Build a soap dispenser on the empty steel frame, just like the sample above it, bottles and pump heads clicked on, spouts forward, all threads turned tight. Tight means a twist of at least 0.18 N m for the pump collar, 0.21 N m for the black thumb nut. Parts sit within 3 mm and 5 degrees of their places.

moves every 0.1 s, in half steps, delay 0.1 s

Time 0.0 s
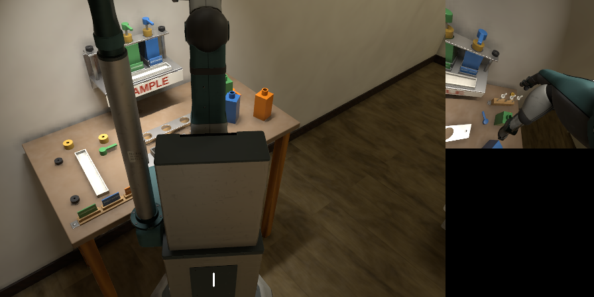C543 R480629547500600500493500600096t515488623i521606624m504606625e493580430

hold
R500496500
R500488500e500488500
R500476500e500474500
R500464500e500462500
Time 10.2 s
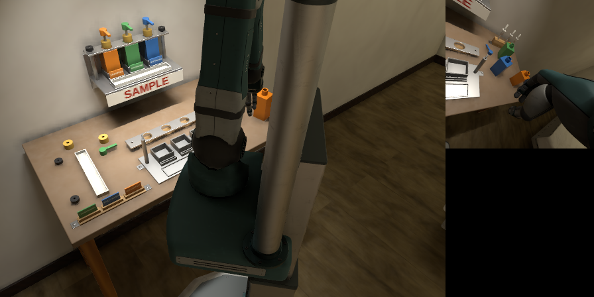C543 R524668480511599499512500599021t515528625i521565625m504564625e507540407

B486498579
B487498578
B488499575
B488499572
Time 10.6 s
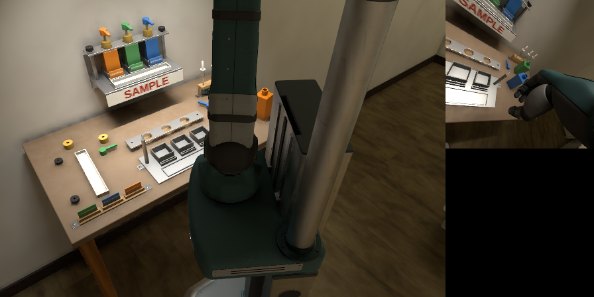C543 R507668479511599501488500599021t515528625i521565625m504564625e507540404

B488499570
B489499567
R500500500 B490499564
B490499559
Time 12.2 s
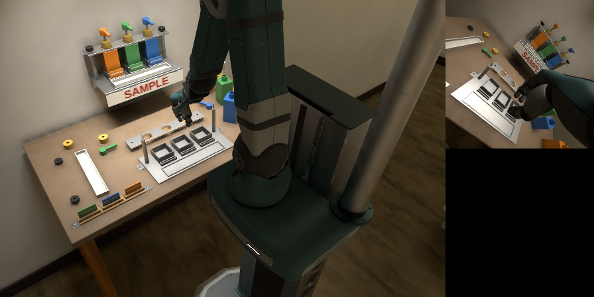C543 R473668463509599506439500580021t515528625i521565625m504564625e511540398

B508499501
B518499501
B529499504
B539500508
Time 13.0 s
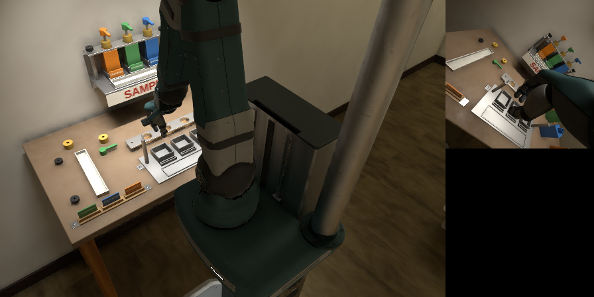C543 R453668448509599506441500580021t515528625i521565625m504564625e493540385

B567501506
B568502504
B567502504
B564502502
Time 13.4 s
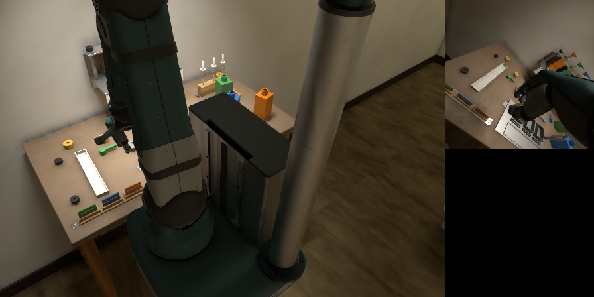C543 R429668430509599506440500580021t515528625i521565625m504564625e470540368

B560502500
B553501499
B546501498
B537501499
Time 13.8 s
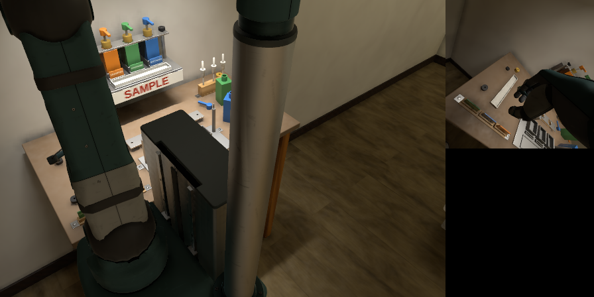C543 R409668415509599507440500580021t515528625i521565625m504564625e449540352

B527501499
B516501498
B507501498
hold
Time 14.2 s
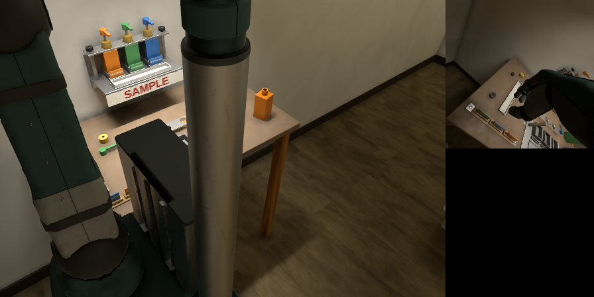C543 R400668409509599507440500580021t515528625i521565625m504564625e439540344

hold
hold
hold
hold
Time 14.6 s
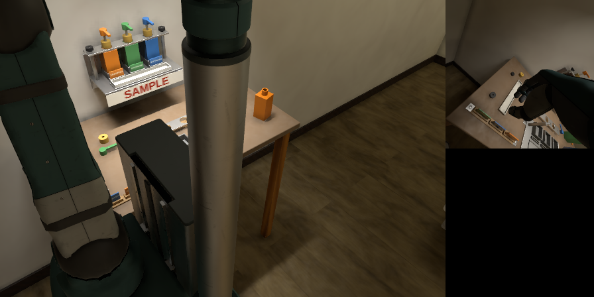C543 R400668409509599506440500580021t515528625i521565625m504564625e439540344

B500500500
R500506500
R502518499
R502550499
R502582499
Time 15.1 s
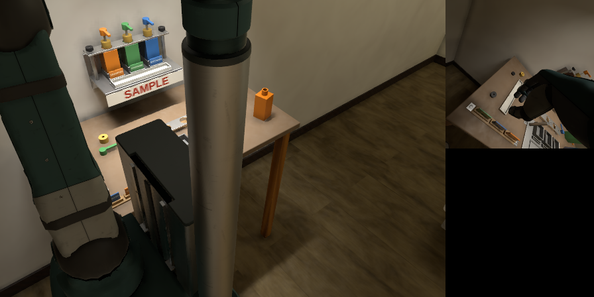C543 R401670409509599507440500580021t515528625i521565625m504564625e438541346

R502596499502498499500
R502596499
R501594497
R501586497
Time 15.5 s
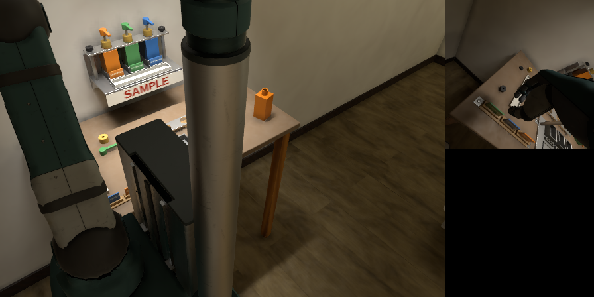C543 R401691409509599507439500579021t515528625i521565625m504564625e427550365

R500568500
R500548500
R500530500
R500518500
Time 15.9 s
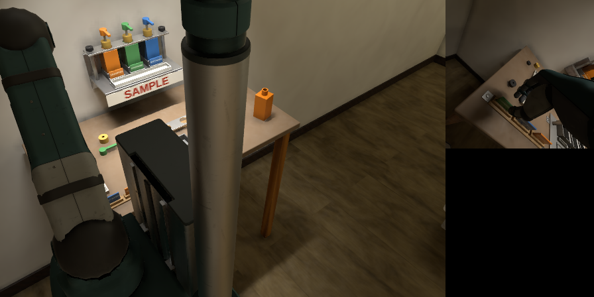C543 R401704408509599507439500579021t515528625i521565625m504564625e420563379

R500510500
hold
hold
hold
hold
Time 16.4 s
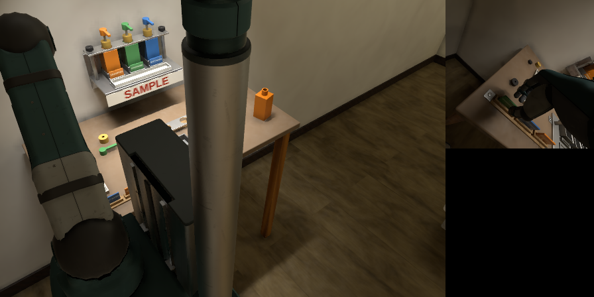C543 R401706409509599507439500579021t515528625i521565625m504564625e419566381

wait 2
R500508496t500506500i500495500m500495500
R498516494500498500500
R497516495t500506500i500495500m500494500
R499512498t500505500i500495500m500494500
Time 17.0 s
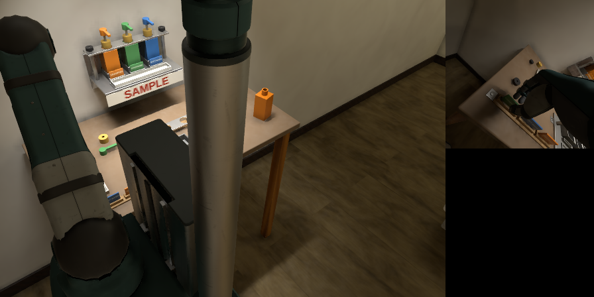C543 R401708408509599507438500579012t515533625i521561625m504560626e418567382

Rt500505500i500495500m500494500
R500502500t500505500i500494500m500494500
Rt500505500i500494500m500495500
Rt500501499i500497499m500499499
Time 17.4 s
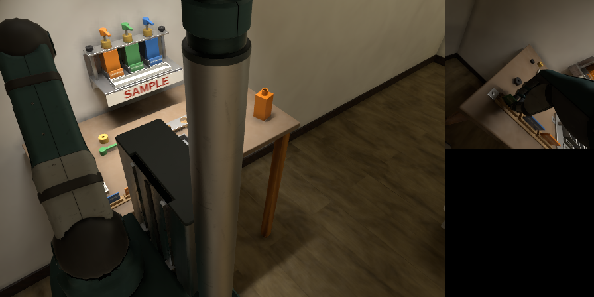C543 R401710408509599507438500579002t515538625i521555626m504554626e417569383

Rt500506497i500497498m500498498
Rt501512495i499495497m500497497
Rt501515495i499493497m500495498
Rt501513496
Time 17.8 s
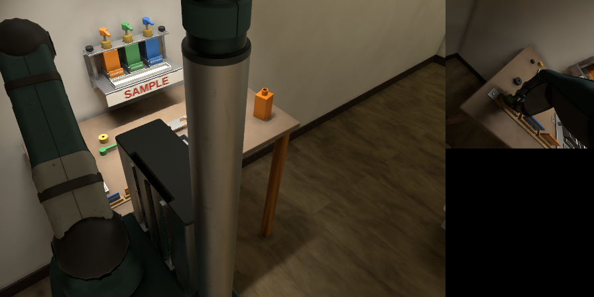C543 R401710408509599507438500579000t515539624i521554625m504554625e417569383

hold
hold
R497472507
R493448514
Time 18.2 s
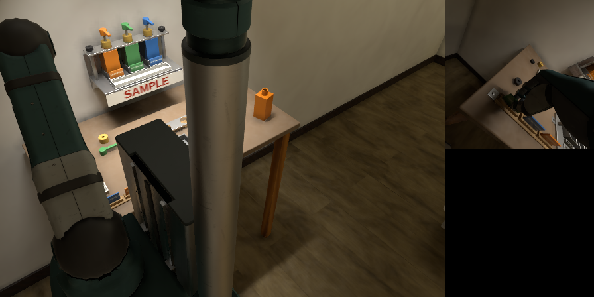C543 R401709408509599507438500579000t515540624i521554625m504554626e417569383

R487454525
R484476534
R488496529
R494508516
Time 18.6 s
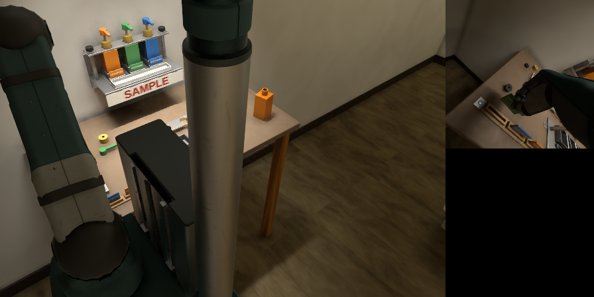C543 R398701414509599508438500579000t515540624i521554625m504553626e420561377

R498508504500500500500
hold
hold
hold
B495500500
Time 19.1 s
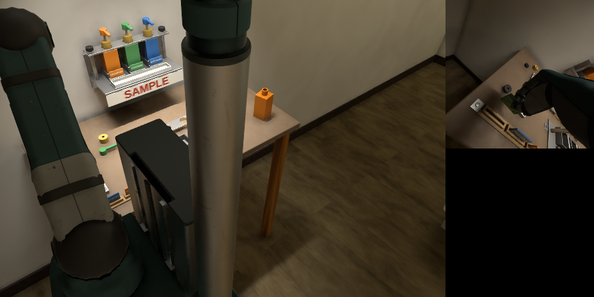C543 R397702415509599507438500579000t515540624i521554625m504553626e420563378

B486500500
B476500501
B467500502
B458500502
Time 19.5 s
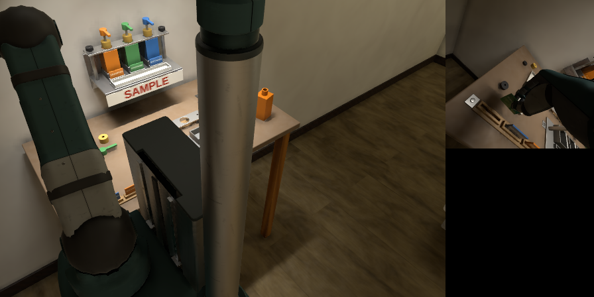C543 R402702418510599507439500579000t515540624i521554625m504553626e424563382

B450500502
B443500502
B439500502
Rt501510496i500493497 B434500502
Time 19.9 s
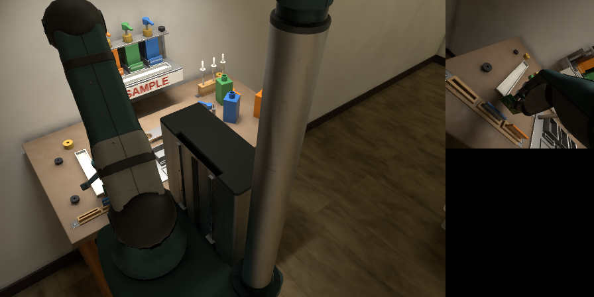C543 R418702430509599507438500579000t515542623i521553625m504552625e441563394

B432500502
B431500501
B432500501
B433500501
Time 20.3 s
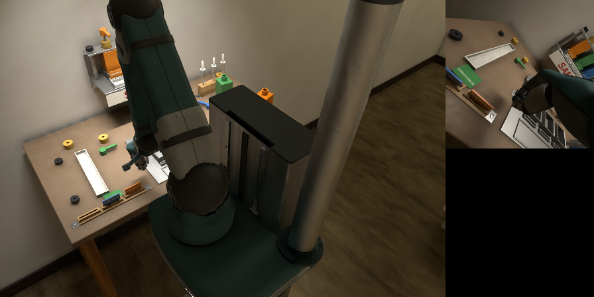C543 R441702448509599507438500578000t515544623i521552624m504550624e464563411

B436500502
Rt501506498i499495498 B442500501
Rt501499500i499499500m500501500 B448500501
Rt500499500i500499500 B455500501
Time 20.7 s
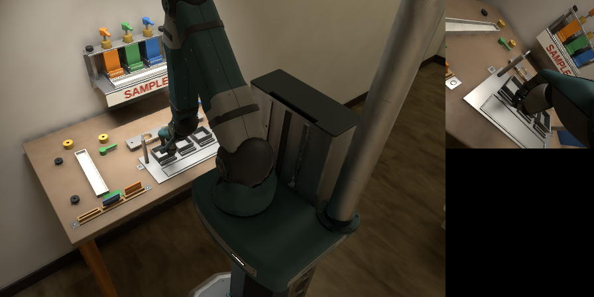C543 R463702464509599507438500578000t515544623i521552624m504550624e485563428

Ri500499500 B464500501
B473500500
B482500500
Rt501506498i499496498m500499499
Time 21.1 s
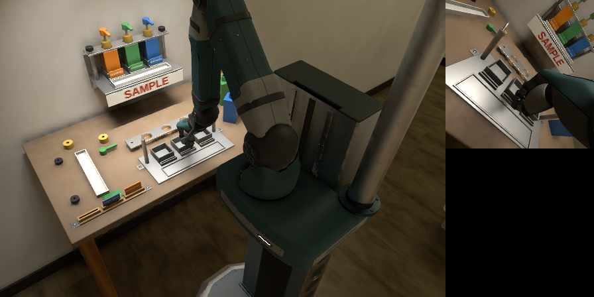C543 R475702474509599507437500578000t515542623i521553625m504551624e498563438

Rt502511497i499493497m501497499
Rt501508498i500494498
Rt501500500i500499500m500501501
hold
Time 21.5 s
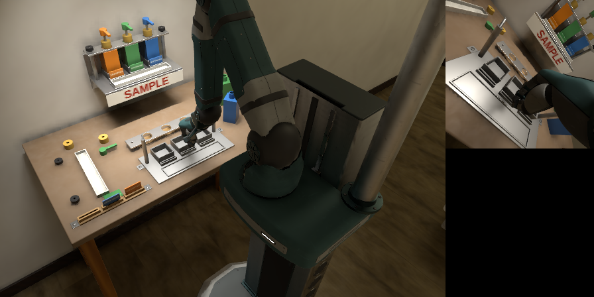C543 R476702475509599508437500578000t515544623i521552625m505550624e499563439

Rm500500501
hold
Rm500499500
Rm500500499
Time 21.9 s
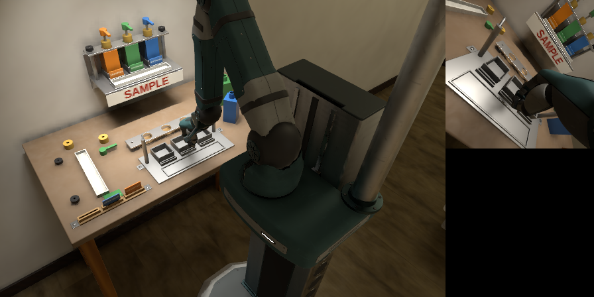C543 R476702475509599507437500578000t515542623i521553625m504551625e499563439

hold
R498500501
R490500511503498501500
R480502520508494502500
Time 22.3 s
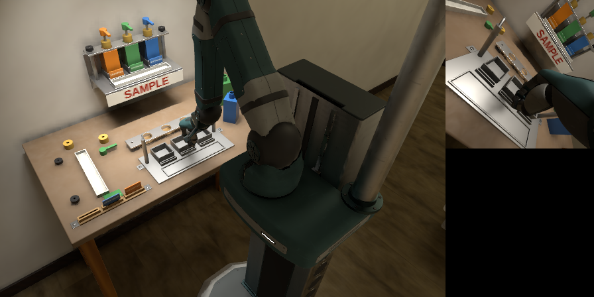C543 R476702476509599508437500578000t515542623i521553625m504551624e499563439

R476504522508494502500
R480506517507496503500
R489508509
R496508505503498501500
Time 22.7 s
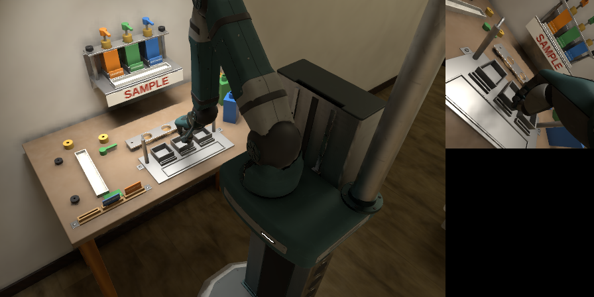C543 R472703480508599513435495576000t515542623i521553625m504551624e497565441

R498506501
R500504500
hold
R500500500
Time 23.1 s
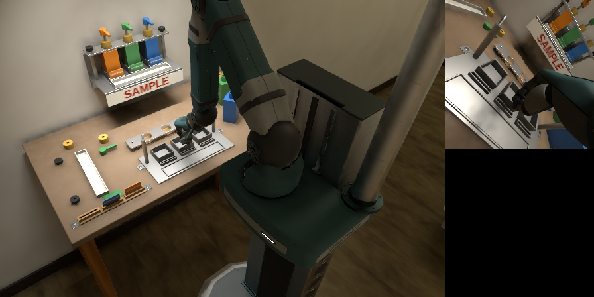C543 R472705480507599514434494575000t515542623i521553625m504551624e497567442

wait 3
R518482498499502498500m500501500
R537468498500504496500t500496501i500504500m500505501
R561476492500506493500t500490501i500510500m500511501
R577492486499508491500t500488501i500511501m500512501
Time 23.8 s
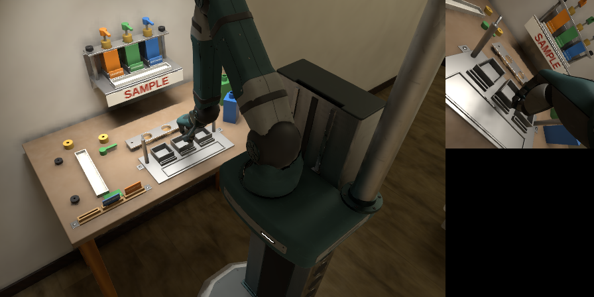C543 R475701480509599514435495576000t515541623i521553625m504553625e500563440

R566500489497506492500i500508500
R550504492498504494500i500504500
R530508495500502496500
R516512499
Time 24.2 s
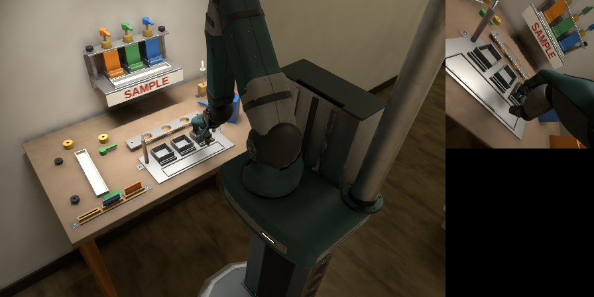C543 R489700477515598512439499579019t515530624i521564625m504564626e506561440

R506508501
hold
hold
hold
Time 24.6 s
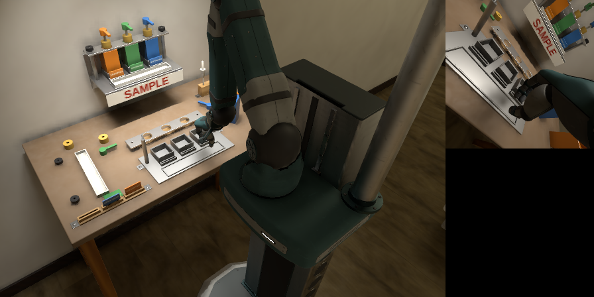C543 R490702477516598512439500579020t515529624i521565625m504564626e506562442

B506500500
B516500500
B528500500
B539500500
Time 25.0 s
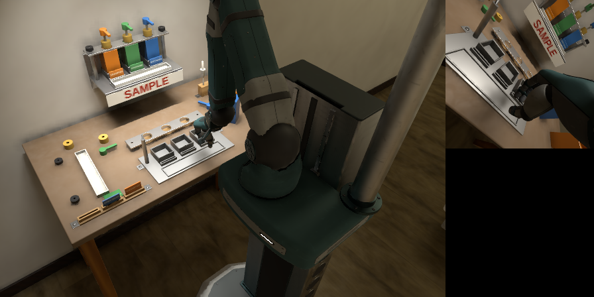C543 R489702476516598512439500579020t515529624i521565625m504564626e504562440

B549500499
B556500499
B561500500
B565500500
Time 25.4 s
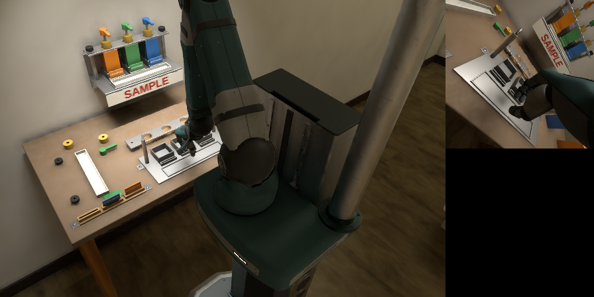C543 R472702463516598512439500579020t515529624i521565625m504564626e488562428

B567500500
B566500500
B562500500
B556500500
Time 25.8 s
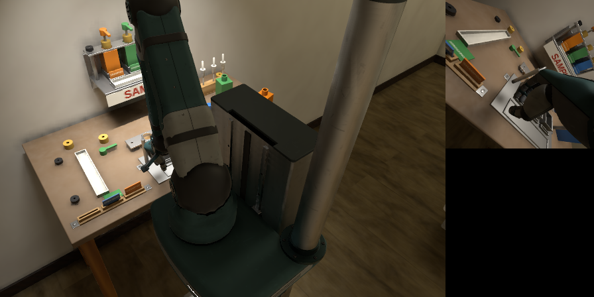C543 R450702446516598512439500579020t515529624i521565625m504564626e466562410

B549500500
B540500500
B530500500
B519500500
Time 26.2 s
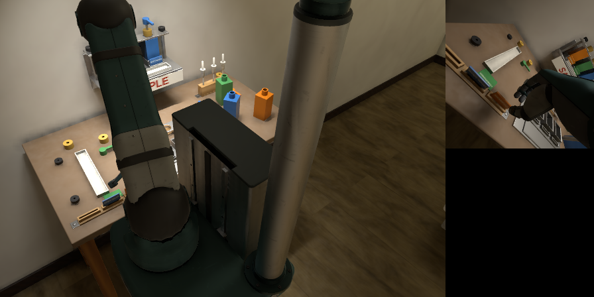C543 R433702432516598512439500579020t515529624i521565625m504564626e449562397

hold
hold
R504502502500500500500 B500500500
R504510502
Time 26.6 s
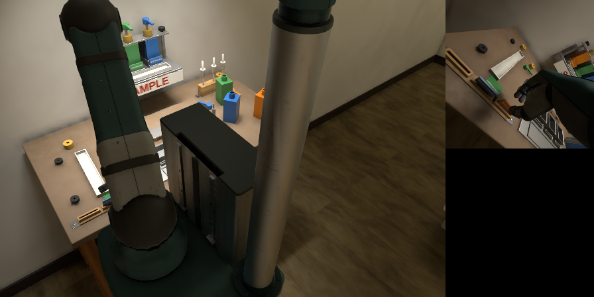C543 R429702430516598512439500579020t515529624i521565625m504564626e445562394

R505518504502500499500
R509516506502500499500
R509512506
hold
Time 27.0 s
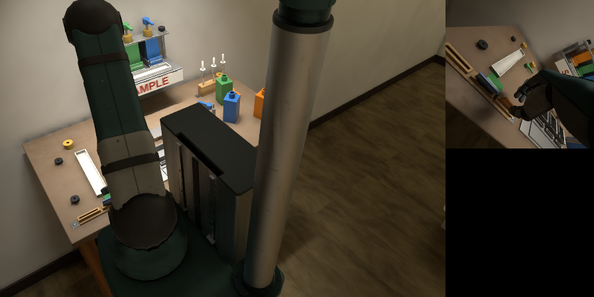C543 R430705430517598513439500579020t515529624i521565625m504564626e445565397

R500502500
hold
R501500502500500500500
hold
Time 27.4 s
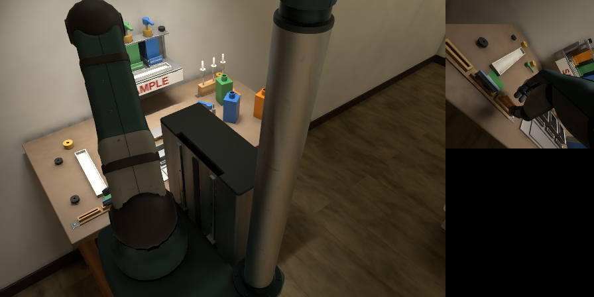C543 R431706431517598513439500579020t515529624i521565625m504564626e445566397

R500500500
hold
hold
R500510500500498500500t500505500i500496500m500494500
R499520498502498499500
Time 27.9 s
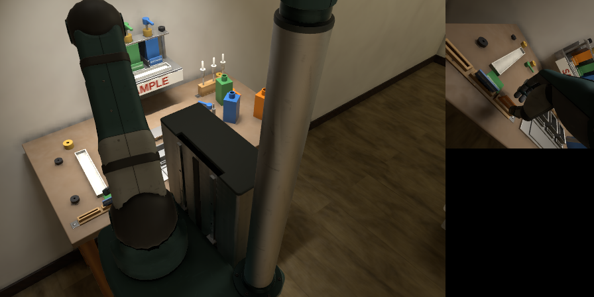C543 R431706431517598513439500579020t515529624i521565625m504564626e445566398

R497520499t500505500i500495500m500494499
R500514500t500505500i500495500m500494499
R500508500t500505500i500495500m500494500
Rt500505500i500495500
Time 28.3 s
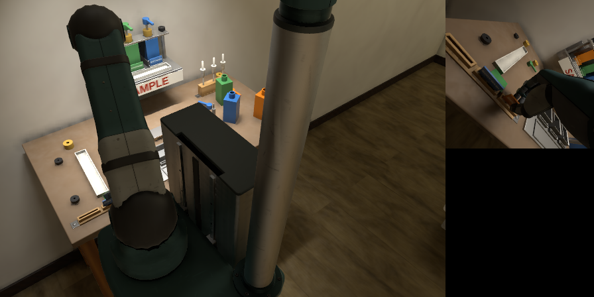C543 R431710431517597514438500579007t515536625i521558625m504556625e443569400

Rt500505500i500495500m500495500
Rt500500499i500495500m500499500
Rt500503499i500499499m500498499
Rt501509497i500497498m500497498
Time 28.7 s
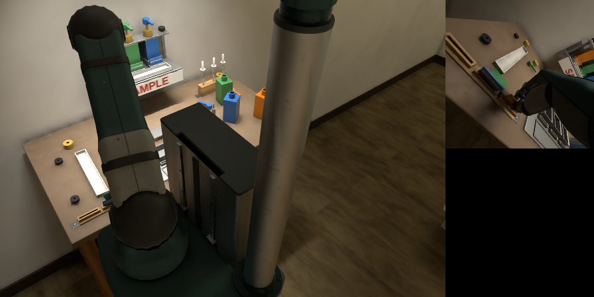C543 R431710431517598514438500579001t515537625i521554626m504553626e443570401

Rt501514495i500495497m500496497
Rt501514495i499493497m500495497
hold
hold
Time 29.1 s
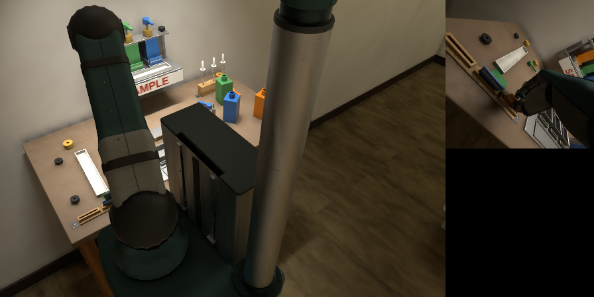C543 R431710431517598514438500579000t515540624i521554625m504553625e443570401

R499472506
R495448515
R493454526
R491476534
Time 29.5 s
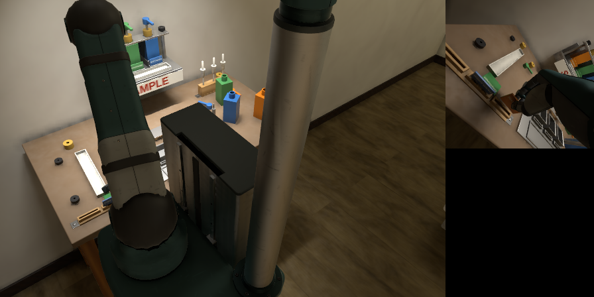C543 R430703433517597514438499579000t515540624i520554625m504553625e445564397

R493496530
R496508517
R499508506
R498502501500500500500
